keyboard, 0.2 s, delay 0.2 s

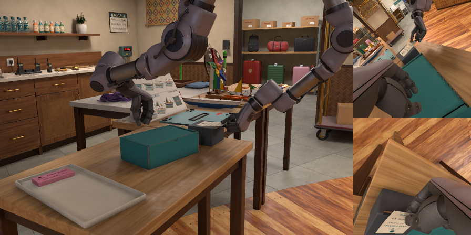R 184 322 1286, -83 21 51, -5 89 -46, 0, tips 15 39 124, 21 50 125, 5 44 73, -11 40 66, -27 37 59. L -121 260 1101, 0 100 1, -71 1 -70, 16, tips 15 -31 124, 22 -62 125, 5 -62 125, -12 -63 122, -32 -64 109. Base. Camera 406, 0 22 98, 100 2 0

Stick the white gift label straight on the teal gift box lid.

R> d3 r24 s2 middle 0 0 -1 ring 0 0 -1 little 0 0 -1 L> x1
